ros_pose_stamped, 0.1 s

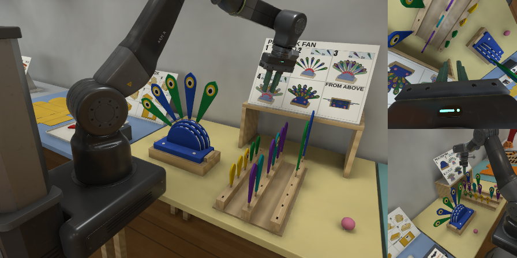R 602 -261 329, 0 18 -98, -69 71 13, 20. Base. Camera -319 -504 557, 79 47 -40, 53 -85 3
pose: {position: {x: 0.6023, y: -0.2611, z: 0.3294}, orientation: {x: -0.370, y: 0.925, z: 0.085, w: 0.032}}
gripper: {position: 0.0203}
base: {forward: 0.0000, left: 0.0000, turn_left: 0.000}

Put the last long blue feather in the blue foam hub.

pose: {position: {x: 0.6259, y: -0.3115, z: 0.3165}, orientation: {x: -0.258, y: 0.964, z: 0.058, w: 0.014}}
gripper: {position: 0.0248}
base: {forward: 0.0000, left: 0.0001, turn_left: 0.000}
